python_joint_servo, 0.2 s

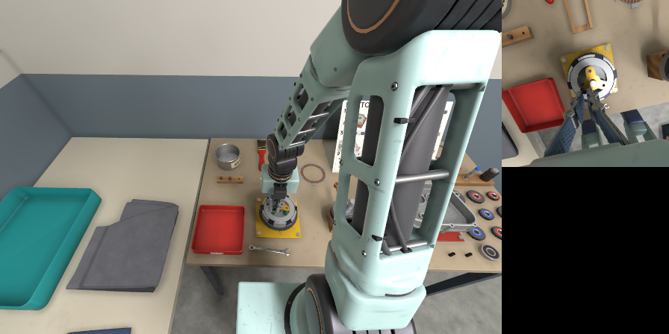R joints -3 22 10 137 -9 21 20, 349 68 123, 0 0 -100, 0 -100 0, 9. Torso joints 401. Base. Camera -4 136 753, 63 1 -77, 2 -100 0
arm.servo_j([-0.054, 0.389, 0.167, 2.387, -0.165, 0.373, 0.357])
arm.gripper.move(0.009)
torso.move(0.401)
base.move(0.000, 0.000, 0.000)

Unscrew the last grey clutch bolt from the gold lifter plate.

arm.servo_j([-0.103, 0.389, 0.120, 2.382, -0.118, 0.372, 0.485])
arm.gripper.move(0.016)
